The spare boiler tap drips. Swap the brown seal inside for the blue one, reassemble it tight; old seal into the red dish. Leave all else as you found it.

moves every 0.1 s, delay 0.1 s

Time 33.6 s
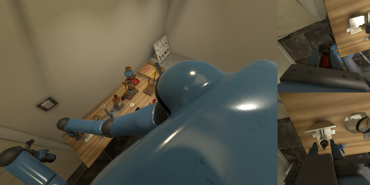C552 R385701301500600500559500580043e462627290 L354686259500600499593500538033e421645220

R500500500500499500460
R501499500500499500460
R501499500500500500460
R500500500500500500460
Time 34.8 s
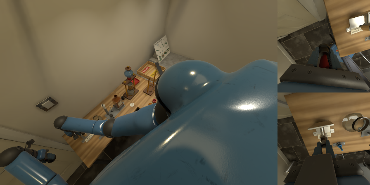C552 R385693301500600500559500581016e464629290 L354686259500600500593500538033e421645220

R515489489
R521509485
R525529483
R523544485
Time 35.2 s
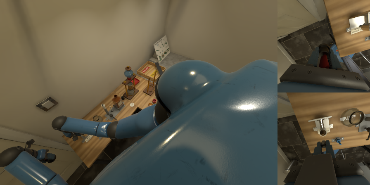C552 R390690297500600500559500581016e470634287 L354686259500600500593500538033e421645220

R517549488
R512546491
R507538494
R504533497
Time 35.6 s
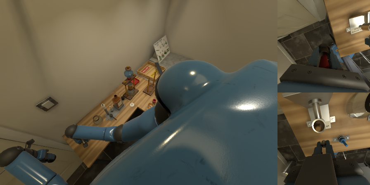C552 R398709291500600500559499581016e477639285 L354686259500600500593500538033e420645220

R501529499
R500521500
R500513500
R501506500
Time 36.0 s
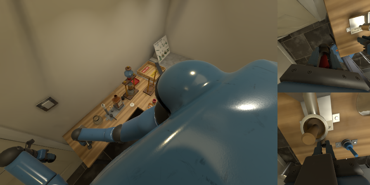C552 R399722291500600500559500581016e475638285 L354686259500600500593500538033e421645220

hold
hold
R500500500500500500515
hold
hold
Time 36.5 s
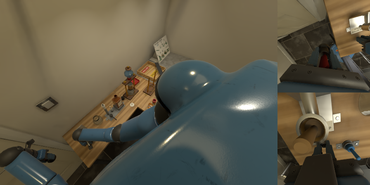C552 R399724291500600500559500581016e474637285 L354686259500600500593500538033e421645220

hold
hold
R500499500
R500497500
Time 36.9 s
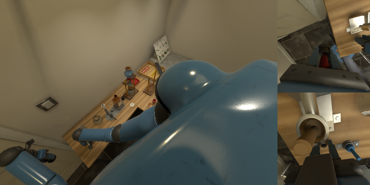C552 R399724291500600500559500581031e474637285 L354686259500600500593500538033e421645220

R500485500
R500471500
R496459503
R492453506
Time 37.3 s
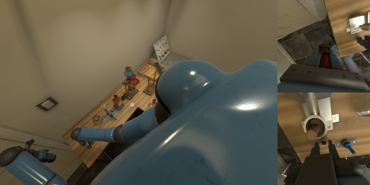C552 R399717291500600500559500581031e477639285 L354686259500600500593500538033e421645220

R488451509
R484454512
R478466516
R475482517
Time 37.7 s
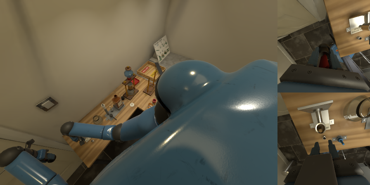C552 R393695296500600500559500581031e471635287 L354686259500600500593500538033e421645220

R479500515
R486514511
R494522505
R498522501
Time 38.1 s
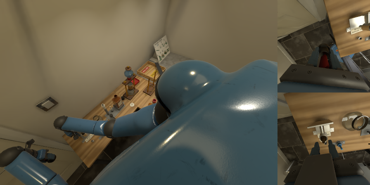C552 R385697301500600500559500581031e463628290 L354686259500600499593500538033e421645220

R501513499
R500503499
hold
hold
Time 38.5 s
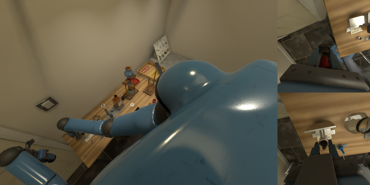C552 R385702301500600500559500581031e462627290 L354686259500600500593500538033e421645220

R500500500500500500468
hold
hold
R501499500
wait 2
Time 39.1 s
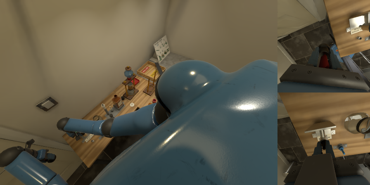C552 R385702301500600500559500581009e463627290 L354686259500600500593500538033e421645220

R500498500
R500491500
R500482500
R500475500
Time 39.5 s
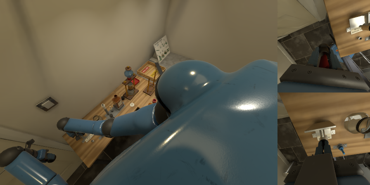C552 R385700301500600500559500581008e464628290 L354686259501600499593500538033e421645220

R500473500
R503470500
R508473502500501500500
R521490506
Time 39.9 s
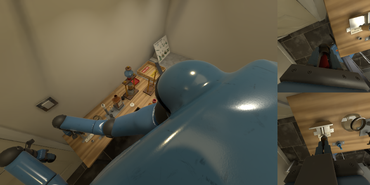C552 R385688302499600500559500581008e465630290 L354686259500600500593500538033e421645220

R532503511
R541512514
R545515516
R547516516
